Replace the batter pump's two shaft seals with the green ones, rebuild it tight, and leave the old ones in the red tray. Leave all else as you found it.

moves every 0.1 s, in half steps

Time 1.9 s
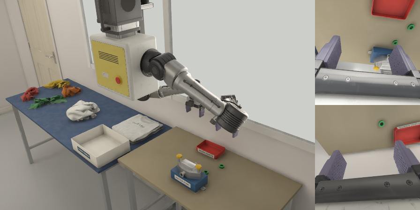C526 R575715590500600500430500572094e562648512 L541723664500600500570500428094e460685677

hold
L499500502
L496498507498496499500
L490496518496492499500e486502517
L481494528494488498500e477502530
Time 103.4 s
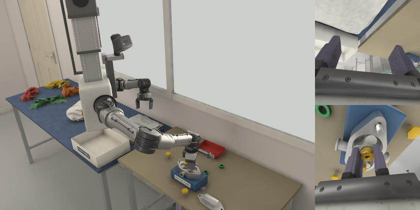C526 R527763582500600500484500401023e473683532 L456746733495594466592491461094e401725802

R500500500500374500500
R500500500500384500510
R500500500500424500506
Re503496500
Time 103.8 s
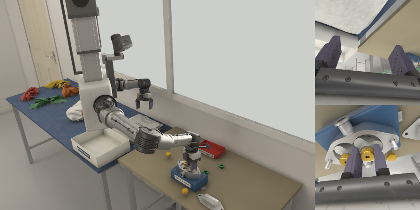C526 R527763582500600500556500417030e472683532 L456746733495594466592491461094e401725802

hold
hold
hold
hold
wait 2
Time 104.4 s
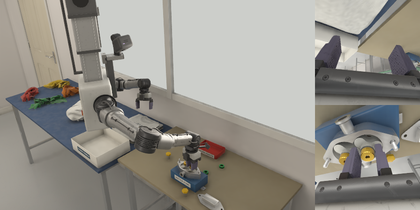C526 R527763582500600500558500419029e473682532 L456746733495594466592491461094e401725802

R500500500500548500500
R500500500500598500500
R500500500500624500500e501500498
R500500500500626500500
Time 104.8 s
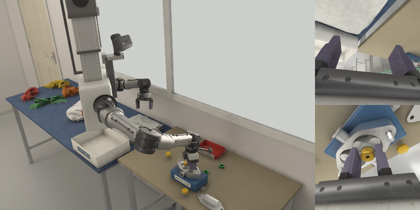C526 R527763582500600500507500400029e473683532 L456746733495594466592491461094e401725802

R500500500500626500500
R500500500500626500500e500498500 Le502500501
R500500500500626500500
R502498501500624500500
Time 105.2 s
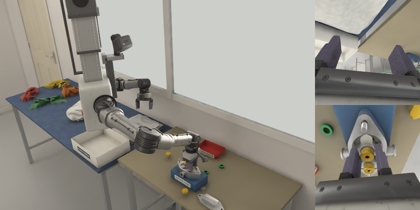C526 R527763582500600500435500424029e473683532 L456746733495594466592491461094e401725802

R500500500500624500500
R500502500500626500500e500498497
R500500500500626500500
R500498500500626500500
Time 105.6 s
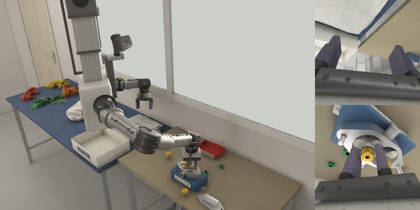C526 R527763582500600500401500513029e472683532 L456746733495594466592491461094e401725802

R498500499500626500500e503500500
R500500500500626500500
R502500501500626500500
R500502500500626500500
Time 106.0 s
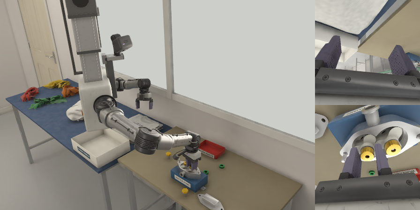C526 R527763582500600500448500586029e472684532 L456746733495594466592491461094e401725802

R500500500500626500500e501498498
R498500499500624500500
R500498500500624500500
R500500500500618500483
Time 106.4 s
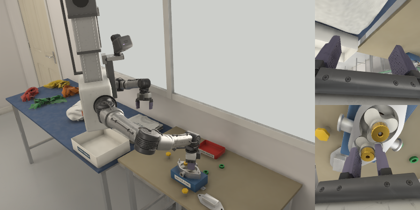C526 R527763582500600500534500594029e472684532 L456746733495594466592491461094e401725802

R500500500500578500500
hold
R500500500
hold
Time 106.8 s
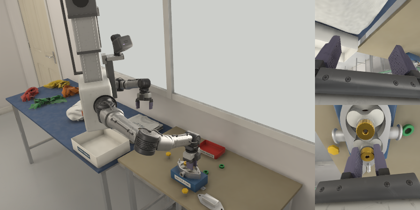C526 R527763582500600500563500577024e472685532 L456746733495594466592491461094e401725802

hold
hold
hold
R500500500500456500500e502496501
R500500500500410500500
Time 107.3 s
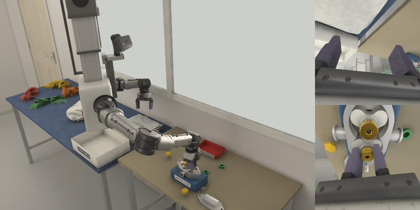C526 R527763582500600500547500588024e472685532 L456746733495594466592491461094e401725802

R500500500500388500500e503492500
R500500500500386500500
R500500500500386500500
R500500500500386500500
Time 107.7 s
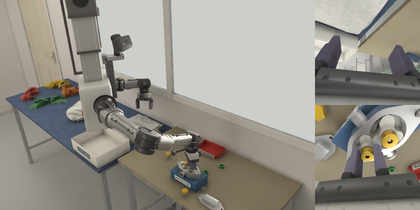C526 R527763582500600500478500598024e472684532 L456746733495594466592491461094e401725802

R500500500500386500500e504496501
R500500500500386500500
R500500500500386500500
R500500500500386500500
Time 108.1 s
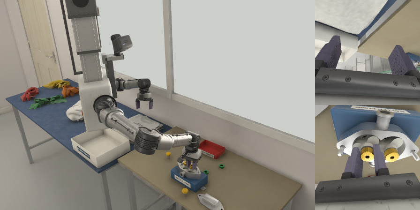C526 R527763582500600500410500543024e472684532 L456746733495594466592491461094e401725802

R500500500500386500500e501496498
R500500500500386500500
R500500500500386500500
R500500500500386500500
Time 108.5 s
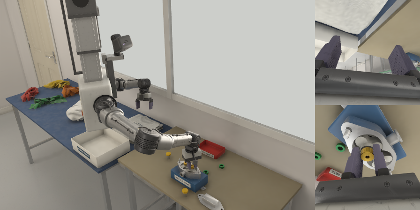C526 R527763582500600500407500464024e472683532 L456746733495594466592491461094e401725802

R500500500500386500500e503496500
R500500500500384500500
R500500500500384500500
R500500500500386500500e503498500
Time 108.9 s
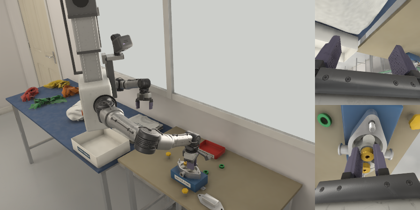C526 R527763582500600500453500412024e472683532 L456746733495594466592491461094e401725802

R500500500500386500500
R500500500500386500500
R500500500500386500500e501498498
R500500500500394500510
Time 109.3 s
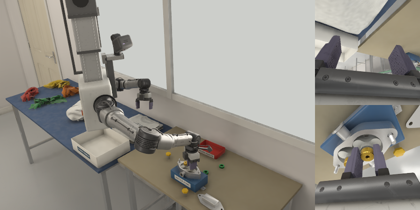C526 R527763582500600500540500408024e473683532 L456746733495594466592491461094e401725802

R500500500500430500506
hold
hold
R500500500500500500500
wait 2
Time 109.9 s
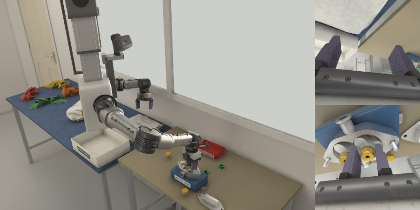C526 R527763582500600500559500419030e473683532 L456746733495594466592491461094e401725802

hold
R500500500500550500500
R500500500500598500500e501498498
R500500500500624500500
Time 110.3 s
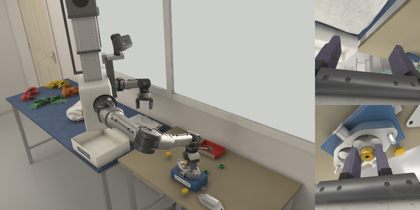C526 R527763582500600500519500402030e472683532 L456746733495594466592491461094e401725802

R500500500500624500500
R500502500500626500500e501500498
R500500500500626500500
R502498501500626500500
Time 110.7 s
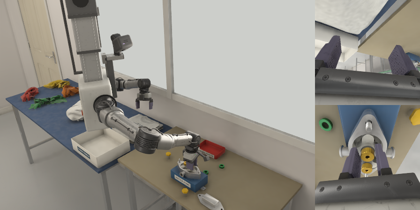C526 R527763582500600501435501424030e472683532 L456746733495594466592491461094e401725802

R500500500500624500500e501502498
R500500500499624502500
R500500500500626500500
R500500500500626500500e503500500
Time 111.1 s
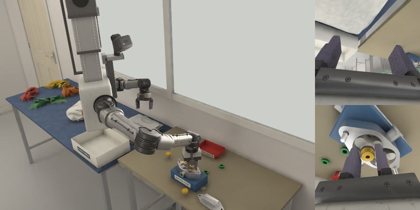C526 R527763582500600500400500502030e472684532 L456746733495594466592491461094e401725802

R500500500500626500500
R500500500500624500500
R498500499500626500500e503500500
R500500500500626500500
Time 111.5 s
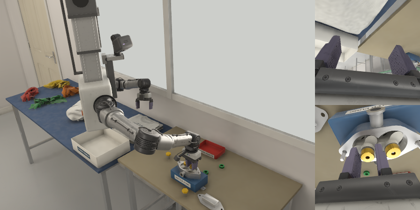C526 R527763582500600500430500571030e472684532 L456746733495594466592491461094e401725802

R502500501500626500500
R500502500500624500500
R500500500500624500500e497502497
R498500499500626500500
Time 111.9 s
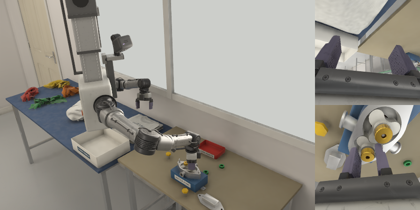C526 R527763582500600500522500598030e472684532 L456746733495594466592491461094e401725802

R500498500500618500483e501494498
R500500500501576498500
R502500501501530498500
R500500500
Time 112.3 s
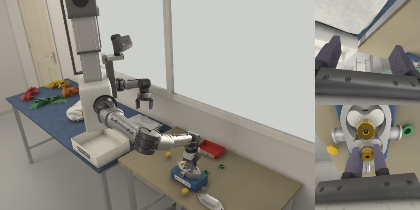C526 R527763582501600500562500578024e472684532 L456746733495594466592491461094e401725802

hold
hold
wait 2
R500500500500450500500
R500500500500402500500
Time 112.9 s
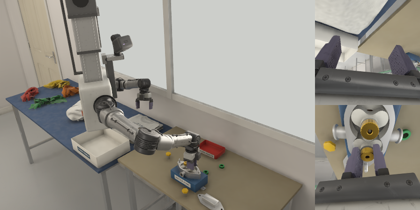C526 R527763582501600500543500590023e472684532 L456746733495594466592491461094e401725802

R500500500500378500500
R500500500499376502500e504494501
R500500500500374500500
R500500500500374500500
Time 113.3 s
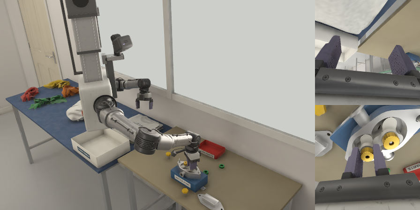C526 R527763582500600500458500591023e472684532 L456746733495594466592491461094e401725802

R500500500500374500500
R500500500500374500500e504496501
R500500500500374500500
R500500500500374500500
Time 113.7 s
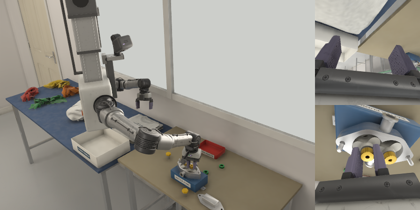C526 R527763582500600500406500535023e472683532 L456746733495594466592491461094e401725802

R500500500498376499500e501498498
R500500500500376500500
R500500500500374500500
R500500500500374500500e501498498
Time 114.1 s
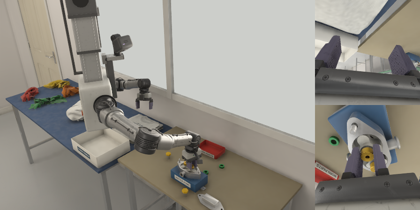C526 R527763582500600500420500441023e472683532 L456746733495594466592491461094e401725802

R500500500500374500500
R500500500500374500500e503496500
R500500500500374500500
R500500500500376500500
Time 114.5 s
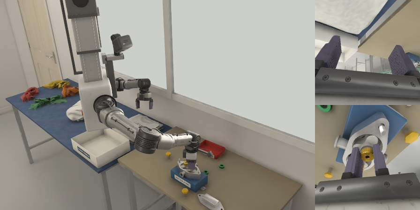C526 R527763582500600500495500400023e473683532 L456746733495594466592491461094e401725802

R500496500500376500500e500494500 Le500502500
R500492500500382500500
R500492500500424500500
R500498500500470500500
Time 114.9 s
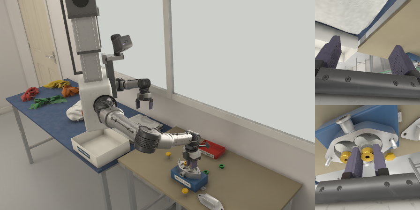C526 R527762582500600500556500417023e472682532 L456746733495594466592491461094e401725802

hold
hold
R501484498
R503468497500508500500
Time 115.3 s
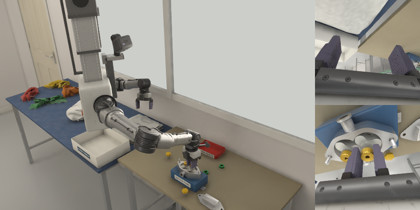C526 R527760582500600500558500419023e472682532 L456746733495594466592491461094e401725802

R516460493500540500500
R532466488500574500500e505490504
R544484482500598500500e512488510
R547500479500610500500e520498514
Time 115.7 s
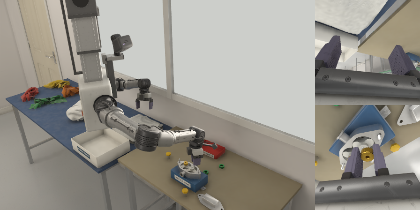C526 R533755580500600500517500402023e473680532 L456746733495594466592491461094e401725802

R546510476500614500500e521502518
R548512478500614500500e523500519
R548512478498616499500e526504522
R549510479498616499500e526506522
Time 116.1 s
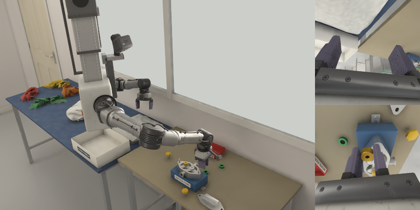C526 R544757575500600500432500427023e478681536 L456746733495594466592491461094e401725802

R548510478500616500500e525506524
R547514479500614500500e528506526
R548518478498614499500e526508528
R547528479498614499500e530516533
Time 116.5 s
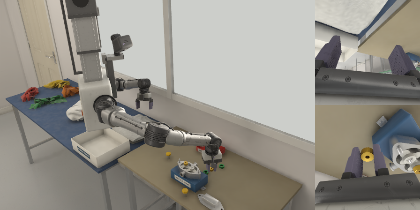C526 R552760571500600500401500489023e483682542 L456746733495594466592491461094e401725802

R542550481500606500500e530526536
R536572483500590500500e533538541
R523590488498558499500e529546540
R511596496498526499500e521552537
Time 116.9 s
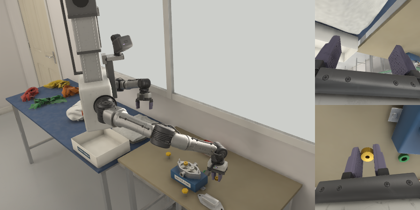C526 R560776567500600500414500551023e490689550 L456746733495594466592491461094e401725802

R503586500e514548530
R500570500501500498500e509540523
R498548499
R498530499500500500500
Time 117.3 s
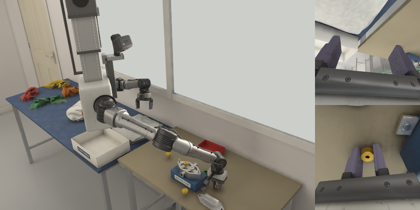C526 R560788567500600500415500552023e492698555 L456746733495594466592491461094e401725802

hold
R500504500
hold
hold
R500500500
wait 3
R500500500500500500513
R500502500
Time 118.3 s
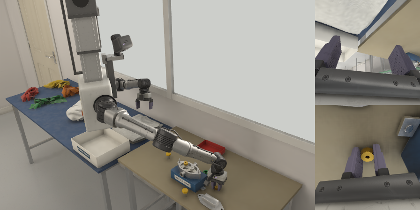C526 R560790567500600500415500552023e492699556 L456746733495594466592491461094e401725802

hold
hold
hold
hold
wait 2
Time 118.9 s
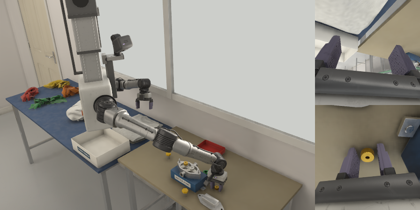C526 R560790567500600500415500552036e492699556 L456746733495594466592491461094e401725802

R500484500
R500464500
R500438500
R499422502500506500500
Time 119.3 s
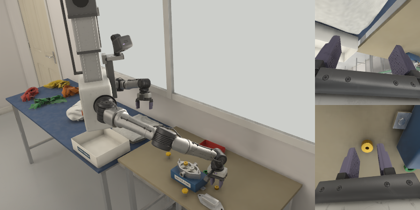C526 R560783567500600500415500552036e491695553 L456746733495594466592491461094e401725802

R490414505500522500500e482446466
R480416512500540500494e476444464
R465424520500568500500e473448461
R454434526500592500500e469456463
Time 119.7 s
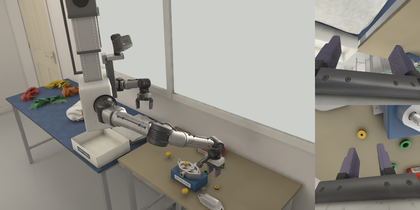C526 R556766570501600500433501574036e486684545 L456746733495594466592491461094e401725802

R447448528502606501500e469466466
R446456530502610501500e469474468
R444464531502612501500e469478471
R444466531502612501500e474484475
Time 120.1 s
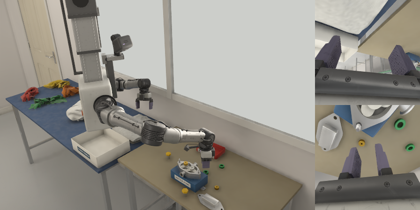C526 R544755577501600500512500599030e480678538 L456746733495594466592491461094e401725802

R444468531502614501500e473484477
R444466531502614501500e474492478
R444466531502614501500e473506477
R444464531500616500500
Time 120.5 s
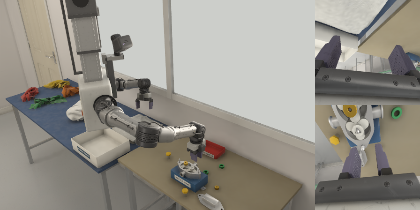C526 R532748583501600500580499560030e474676533 L456746733495594466592491461094e401725802

R443474533499618502500
R443482533502618501500
R450514528502602501500
R462552523500580500500e503510500
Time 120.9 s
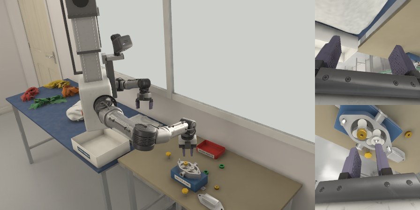C526 R523746589500600500600500495030e470678530 L456746733495594466592491461094e401725802

R477576515500550500500e513512509
R489576507502522501500e515518510
R497562500e512526508
R500542500500500500482e507520504
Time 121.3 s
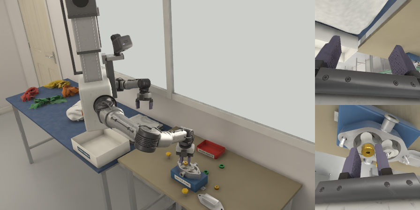C526 R519762590500600500596500473030e473681532 L456746733495594466592491461094e401725802

R500524500e504512501
R500510500e503504503
Re502502501
hold
hold
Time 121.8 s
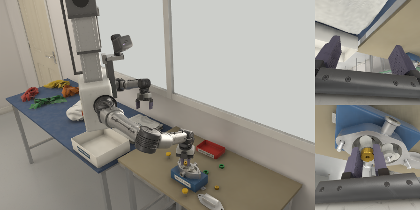C526 R520764591500600500596500473024e473683533 L456746733495594466592491461094e401725802

hold
R500502500500450500500
R500502500500402500500
R500502500500376500500
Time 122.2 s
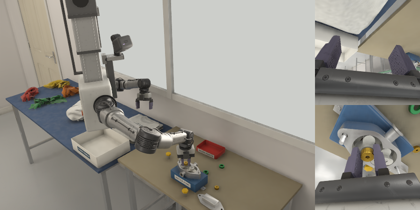C526 R520764591500600500599500515024e473683533 L456746733495594466592491461094e401725802

R500502500500372500500e503498500
R500502500500372500500
R500502500500372500500e504494501
R500502500500374500500
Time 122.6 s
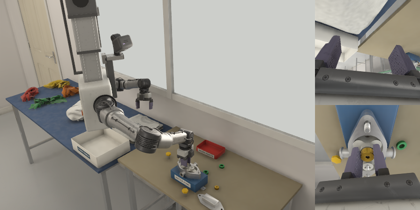C526 R520764591500600500550500587024e473683533 L456746733495594466592491461094e401725802

R500502500500374500500
R500502500500374500500e503494503 Le502500501
R500502500500374500500
R500502500500374500500
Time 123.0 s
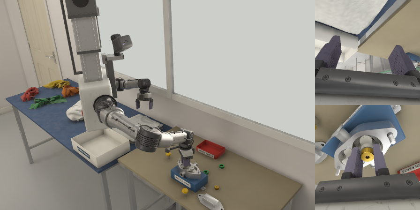C526 R520763590500600500464500593024e474682533 L456746733495594466592491461094e401725802

R500502500500376500500
R500502500500374500500
R500502500500374500500
R500502500500374500500
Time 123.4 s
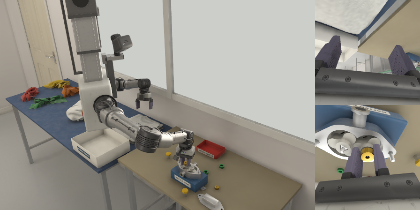C526 R520763590500600500405500531024e474682533 L456746733495594466592491461094e401725802

R500502500500374500500
R500502500500374500500
R500502500500374500500e502496501
R500502500500376500500
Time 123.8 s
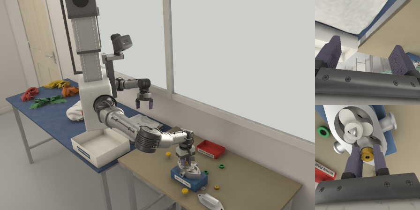C526 R520763590500600500416500446024e473682533 L456746733495594466592491461094e401725802

R500502500500376500500
R500502500500374500500e502496501 Le502500501
R499502502500374500500 Le503508500
R500502500500374500500
